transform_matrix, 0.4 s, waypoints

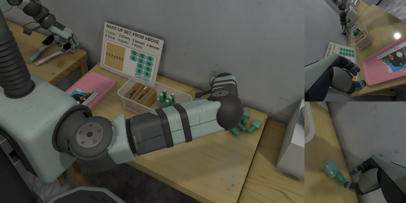R 638 -265 37, 17 -1 -99, 82 55 14, 13, tips 13 21 105, 13 57 106, 6 37 62, -8 34 55. L 399 281 174, 1 0 -100, -47 88 -1, 23, tips 12 -22 104, 18 -57 105, 4 -57 106, -11 -57 102. Base. Camera -146 -520 795, 57 41 -71, 57 -82 -1
right matrix: -0.542 0.823 0.170 0.638 0.834 0.551 -0.009 -0.265 -0.101 0.137 -0.985 0.037; gripper: 0.013; thumb: 0.013 0.021 0.105; index: 0.013 0.057 0.106; middle: 0.006 0.037 0.062; ring: -0.008 0.034 0.055
left matrix: -0.883 -0.470 0.009 0.399 -0.470 0.883 -0.005 0.281 -0.006 -0.008 -1.000 0.174; gripper: 0.023; thumb: 0.012 -0.022 0.104; index: 0.018 -0.057 0.105; middle: 0.004 -0.057 0.106; ring: -0.011 -0.057 0.102
base: 0.000 0.000 0.000

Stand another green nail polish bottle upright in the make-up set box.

right matrix: -0.548 0.820 0.164 0.636 0.831 0.556 -0.004 -0.266 -0.095 0.135 -0.986 0.014; middle: 0.006 0.036 0.062
left matrix: -0.883 -0.470 0.009 0.399 -0.470 0.883 -0.005 0.281 -0.006 -0.009 -1.000 0.174; thumb: 0.013 -0.021 0.104; ring: -0.011 -0.056 0.102
